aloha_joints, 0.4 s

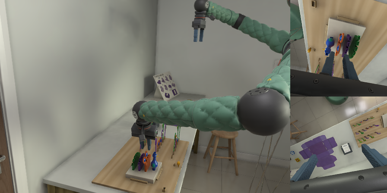R joints 114 42 -90 116 -67 96 -105, 633 -107 664, 0 0 -100, 0 100 0, 110. L joints 40 76 -59 104 90 -65 -57, 655 512 177, 6 -30 -95, 98 19 0, 22. Torso joints 860. Camera 198 1366 688, 46 -84 -26, -87 -49 3
[0.698, 1.324, -1.031, 1.818, 1.569, -1.128, -0.996, 0.20, 1.998, 0.738, -1.576, 2.020, -1.168, 1.683, -1.837, 1.00, 0.860]

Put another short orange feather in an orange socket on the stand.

[0.772, 1.242, -1.050, 1.873, 1.504, -1.190, -0.850, 0.20, 1.997, 0.738, -1.576, 2.017, -1.168, 1.684, -1.839, 1.00, 0.859]
